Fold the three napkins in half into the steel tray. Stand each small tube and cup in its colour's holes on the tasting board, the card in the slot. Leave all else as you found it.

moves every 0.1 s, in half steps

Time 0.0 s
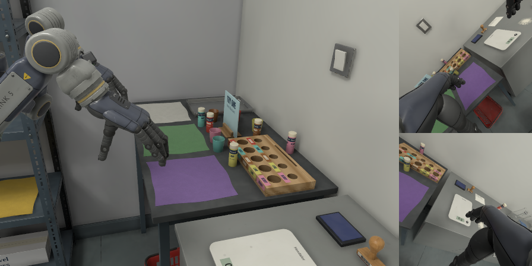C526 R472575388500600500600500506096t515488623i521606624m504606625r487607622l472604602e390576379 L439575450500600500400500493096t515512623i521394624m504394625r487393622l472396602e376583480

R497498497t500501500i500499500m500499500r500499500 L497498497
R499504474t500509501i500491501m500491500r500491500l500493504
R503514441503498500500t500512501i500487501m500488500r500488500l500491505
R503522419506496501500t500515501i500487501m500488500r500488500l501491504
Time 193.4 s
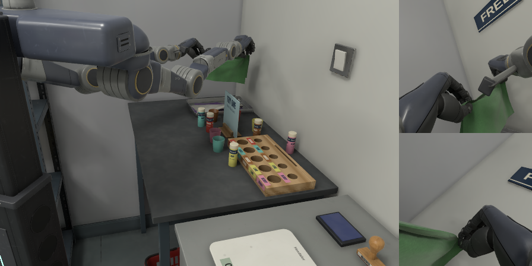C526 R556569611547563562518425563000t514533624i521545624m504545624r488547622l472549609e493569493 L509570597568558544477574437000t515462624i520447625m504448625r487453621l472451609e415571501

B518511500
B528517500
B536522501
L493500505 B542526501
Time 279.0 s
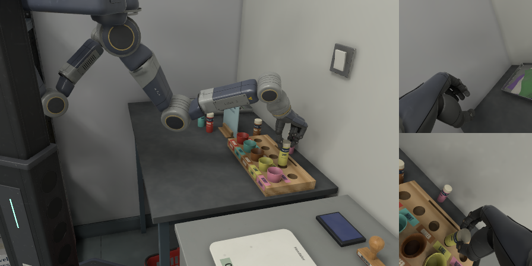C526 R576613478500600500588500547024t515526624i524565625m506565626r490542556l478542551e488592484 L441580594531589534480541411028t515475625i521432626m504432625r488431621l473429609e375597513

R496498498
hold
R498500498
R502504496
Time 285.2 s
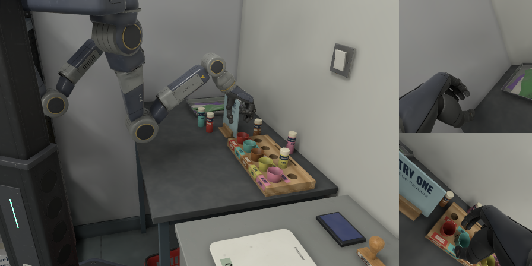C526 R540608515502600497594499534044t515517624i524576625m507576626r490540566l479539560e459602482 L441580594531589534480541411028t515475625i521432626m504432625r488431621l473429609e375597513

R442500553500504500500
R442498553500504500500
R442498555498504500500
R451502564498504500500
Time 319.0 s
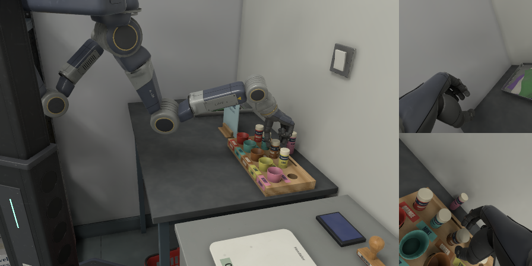C526 R572620494503600495588500547043t515517624i524576625m506576625r490540565l479539558e478596487 L441580594531589534480541411028t515475625i521432626m504432625r488431621l473429609e375597513

R498476500
R498464498r500500501l500500501
R498460498
R498468498
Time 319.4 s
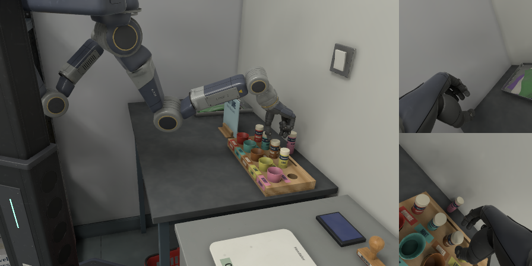C526 R572613494503600495588500547043t515517624i524576625m506576625r490540566l478539559e480595488 L441580594531589534480541411028t515475625i521432626m504432625r488431621l473429609e375597513

hold
hold
hold
R500494504496490496500
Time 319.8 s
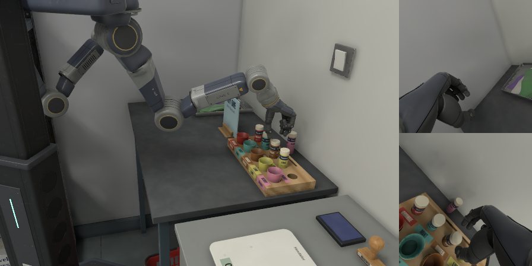C526 R572612494503600495588500548043t515517624i524576625m506576625r490540566l478539559e481594488 L441580594531589534480541411028t515475625i521432626m504432625r488431621l473429609e375597513

R505490511493478495500
R508488513493474493500
R507488511491474493500
R507488511491476493500
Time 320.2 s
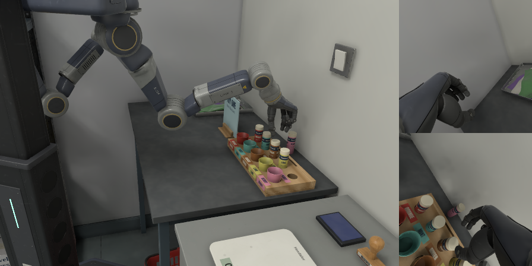C526 R575610497510599490577499564043t515517624i524576625m506576625r490540566l478539559e483593488 L441580594531589534480541411028t515475625i521432626m504432625r488431621l473429609e375597513

R507488511493476491500
R506488513493474491500
R506488513493474493500
R507490511493474493500
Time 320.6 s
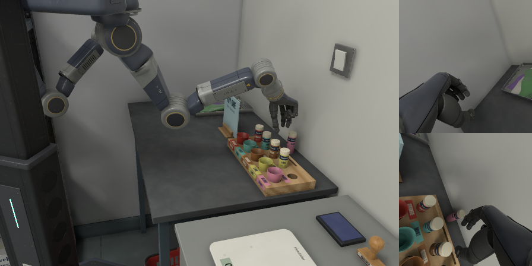C526 R577608500518598487563499578043t515517624i524576625m506576625r490540566l478539559e486592488 L441580594531589534480541411028t515475625i521432626m504432625r488431621l473429609e375597513

R507490511493474493500
R510494515493474491500
R512498519495474489500
R512500517497474488500
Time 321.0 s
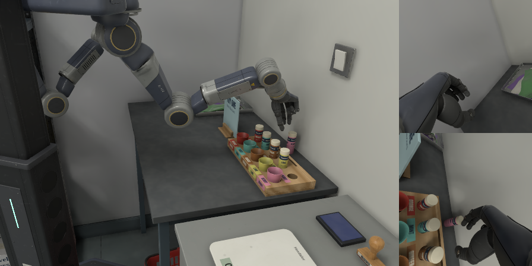C526 R580607503528595486546499589043t515517624i524576625m506576625r490540566l478539559e488590487 L441580594531589534480541411028t515475625i521432626m504432625r488431621l473429609e375597513

R512500517497474490500
R512500519497472490500
R512500519499472490500
R514500516499474488500
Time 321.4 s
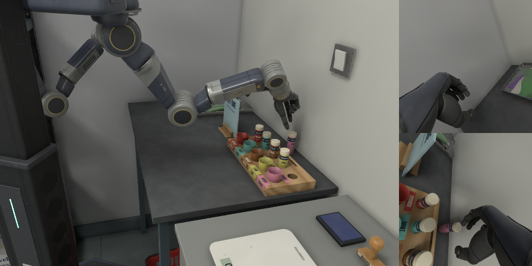C526 R584608508537593491526499596043t515517624i524576625m506576625r490540566l478539559e491589487 L441580594531589534480541411028t515475625i521432626m504432625r488431621l473429609e375597513

R512502519497474488500
R512502519497472488500
R514500516497472490500
R516506514499476492500
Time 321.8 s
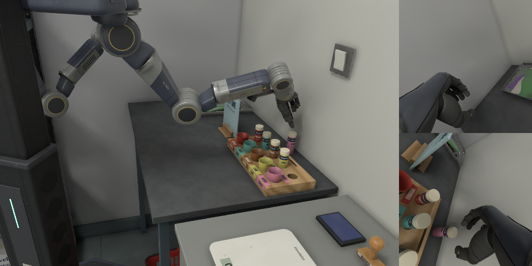C526 R588608512545589497506500600043t515517624i524576625m506576625r490540566l478539559e495587486 L441580594531589534480541411028t515475625i521432626m504432625r488431621l473429609e375597513

R516514514499478492500
R516518512501478492500
R514518512501478492500
R509518507502486496500
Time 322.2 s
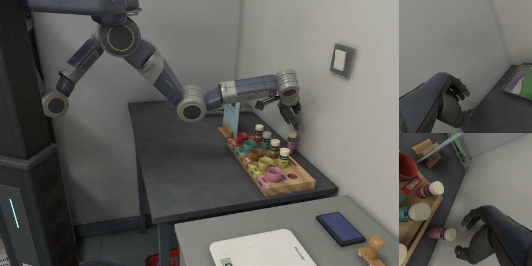C526 R592613516550587505490500599043t515517624i524576625m506576625r490540566l478539559e498584485 L441580594531589534480541411028t515475625i521432626m504432625r488431621l473429609e375597513

R502520504
R498520500500500500500
R498520500
R498522500
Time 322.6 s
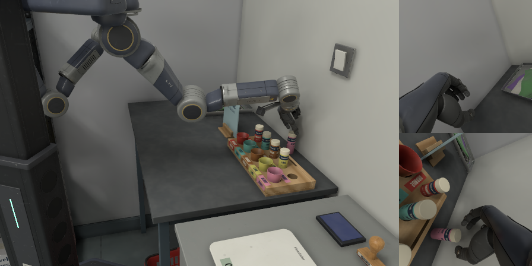C526 R593618516550587505489500599043t515517624i524576625m506576625r490540566l478539559e499584484 L441580594531589534480541411028t515475625i521432626m504432625r488431621l473429609e375597513

R498526498
R498528498
R496526498
R496516498
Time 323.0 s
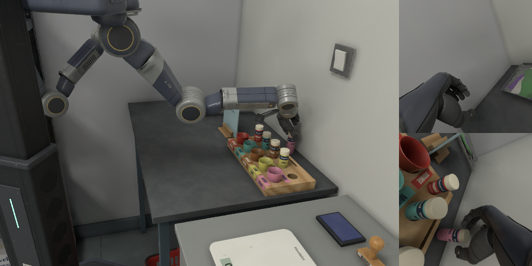C526 R592624516549587505489500599043t515517624i524576625m506576625r490540566l478539559e498585484 L441580594531589534480541411028t515475625i521432626m504432625r488431621l473429609e375597513

hold
hold
Rt500504500i500496500m500496500
Rt500505500m500495500
Ri500496500m500495500
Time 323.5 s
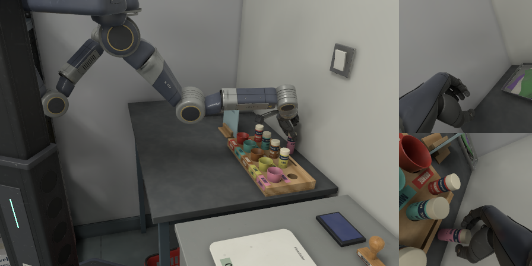C526 R592624516550587505489500599036t515521624i524572625m506572625r490540566l478539559e498585484 L441580594531589534480541411028t515475625i521432626m504432625r488431621l473429609e375597513

Rt500504500i500496500m500495500
Rt500504500i500496500m500495500
Rt500504500i500496500m500495500
Rt500504500i500496500m500495500
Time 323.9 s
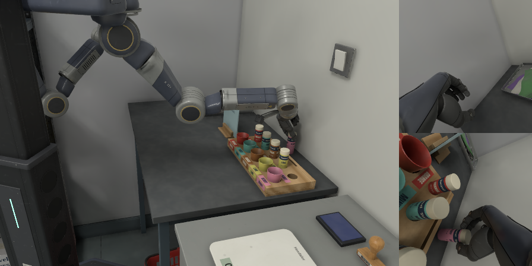C526 R592624516550587505489500599027t515525624i524567625m506567626r490540566l478539559e498585484 L441580594531589534480541411028t515475625i521432626m504432625r488431621l473429609e375597513

Rt500501500i500496500m500499500
Rt500499500i500496500
Ri500498500
Rt500506499i499499500m500496499
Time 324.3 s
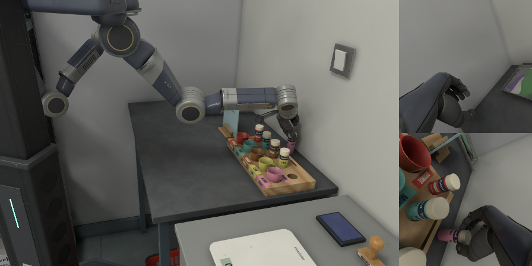C526 R592624516550587505489500599026t515524625i524564625m506566626r490540566l478539559e498585484 L441580594531589534480541411028t515475625i521432626m504432625r488431621l473429609e375597513

Rt501512498i499498499m500495498r500500497l501500498
Rt501509498
Rr500500497l501500497
Rt500508498i500497499r500500497
Rr500500497l500500498
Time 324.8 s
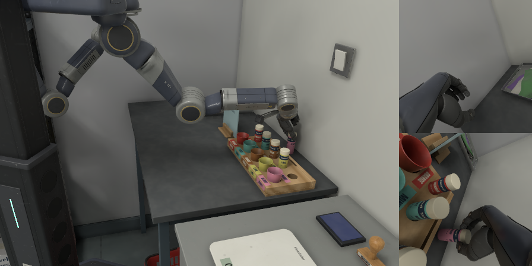C526 R592624516550587505489500599024t515526624i524565625m506565625r490540562l479539556e498585484 L441580594531589534480541411028t515475625i521432626m504432625r488431621l473429609e375597513

Rr500500497l500500498
R498492498i499496499m500495498r500500497l500501498
R498470498l501501498
R498446496t500509498r500501498l500501498e507488511
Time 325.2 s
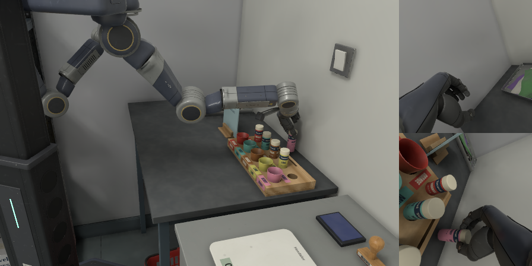C526 R593620516550587505489500599024t515526624i524565625m506565625r490540559l479540553e498584484 L441580594531589534480541411028t515475625i521432626m504432625r488431621l473429609e375597513

R495442493r500501498l500501498
R492452487
R494458481r500501499l500501499
R495460478500502500500
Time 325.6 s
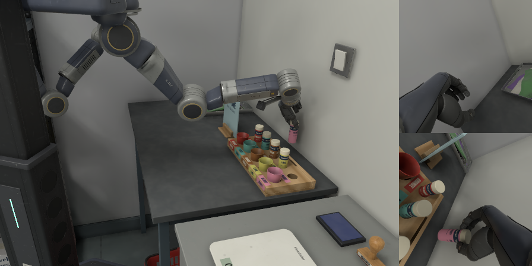C526 R592610513550587505490500599024t515526624i524565625m507565625r490541557l478541552e499583485 L441580594531589534480541411028t515475625i521432626m504432625r488431621l473429609e375597513

R496472466500512500500t501510498m500494498r499501499l500501499
R496484452500522500500r499501499
R498492446500528500500r500502499
R499492444500530500500
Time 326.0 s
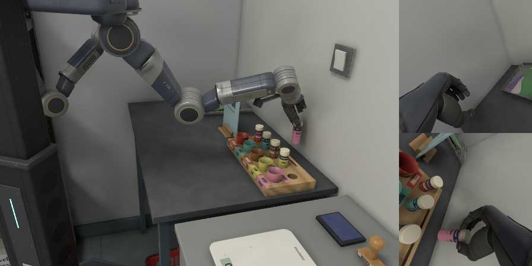C526 R592607503550587497507500600024t515526624i524565625m507565625r490543556l478542551e497585483 L441580594531589534480541411028t515475625i521432626m504432625r488431621l473429609e375597513

R499492444500528500500
R500492446500528500500
R500492446500528500500
R498494446500528500500
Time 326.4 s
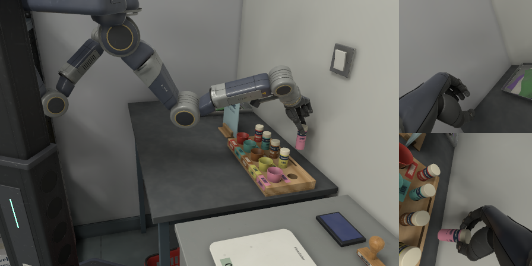C526 R592606490548587486528500596024t515526624i524565625m507565625r490543556l478542551e494588482 L441580594531589534480541411028t515475625i521432626m504432625r488431621l473429609e375597513

R492496449500530498500
R484498454500530498500
R481500456500528500500
R482500454498528500500
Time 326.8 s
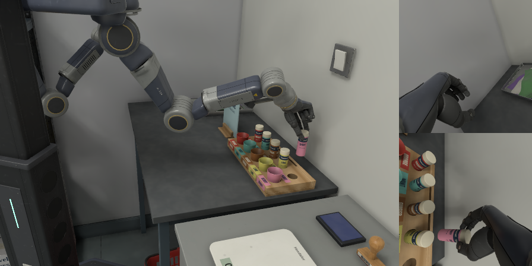C526 R589606480544587476548499588024t515526624i524565625m507565625r490543556l478542551e490591481 L441580594531589534480541411028t515475625i521432626m504432625r488431621l473429609e375597513

R484500454498528500500
R484502454500528500500
R482502454500528500500
R481502456500528500500
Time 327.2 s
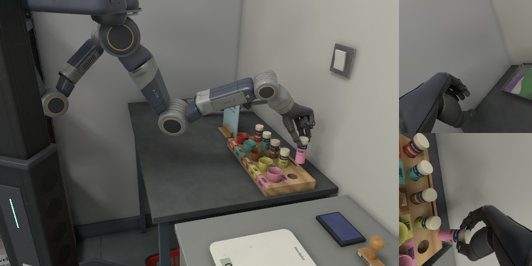C526 R586607469538587467566500575024t515526624i524565625m507565625r490543556l478542551e486594480 L441580594531589534480541411028t515475625i521432626m504432625r488431621l473429609e375597513

R471508459500526500500
R462518466500522500500
R471530479500514500500
R489534491
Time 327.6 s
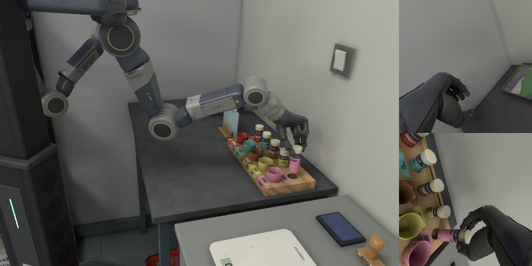C526 R580612463533587463576500565024t515526624i524565625m507565625r490543556l478542551e479598479 L441580594531589534480541411028t515475625i521432626m504432625r488431621l473429609e375597513

R498524498
hold
hold
R496498500
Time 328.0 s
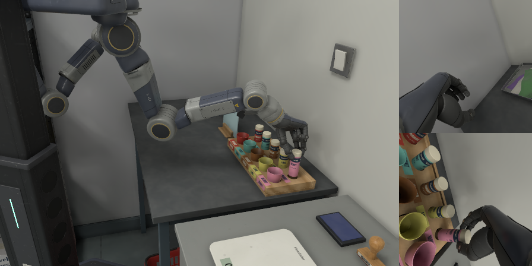C526 R580614463533587462575500566024t515526624i524565625m507565625r490543556l478542551e477598479 L441580594531589534480541411028t515475625i521432626m504432625r488431621l473429609e375597513

hold
R496502500
R498506502
hold
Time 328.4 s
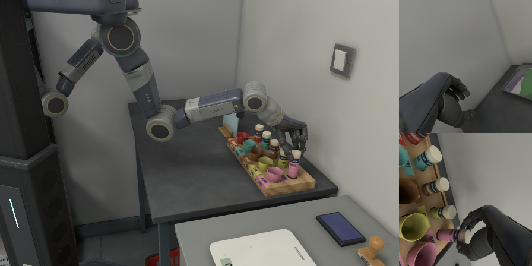C526 R580615464533587462575500566024t515526624i524565625m507565625r490543556l478542551e477598479 L441580594531589534480541411028t515475625i521432626m504432625r488431621l473429609e375597513

hold
hold
R496498498
R498500498
R498502498
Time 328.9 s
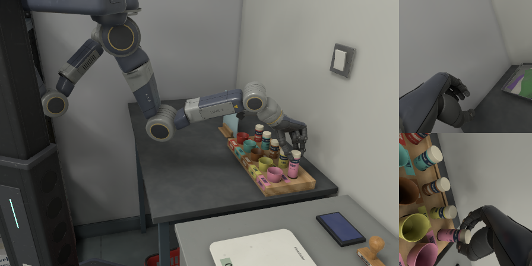C526 R580616464533587462575500566024t515526624i524565625m507565625r490543556l478542551e476599479 L441580594531589534480541411028t515475625i521432626m504432625r488431621l473429609e375597513

R498504498
R498506498
R498504500
hold
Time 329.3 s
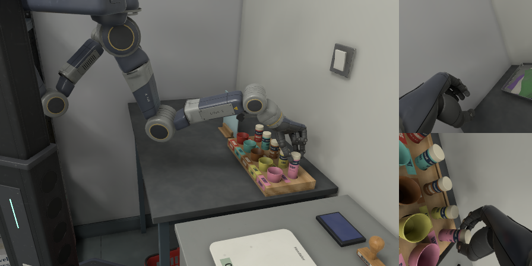C526 R580617464533587462575500566024t515526624i524565625m507565625r490543556l478542551e476599478 L441580594531589534480541411028t515475625i521432626m504432625r488431621l473429609e375597513

R498498498
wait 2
R498502498
R496508498
R496512498
